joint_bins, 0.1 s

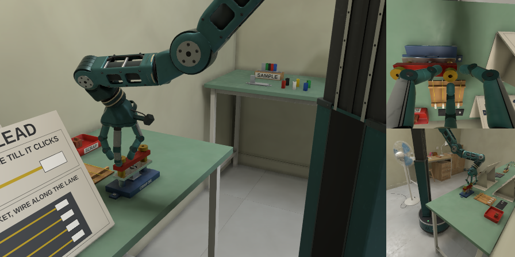R joints 33 33 51 -29 -108 -53, 418 -275 106, 5 2 -100, 96 27 5, 41, tips 0 -29 152, 25 15 152, -25 14 152. Torso joints 814. Base. Camera 512 648 514, -29 -90 -34, -95 31 1

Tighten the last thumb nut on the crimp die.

126 120 142 119 146 91 71 128 128 128 128 128 128 128 128 128 128 128 128 128
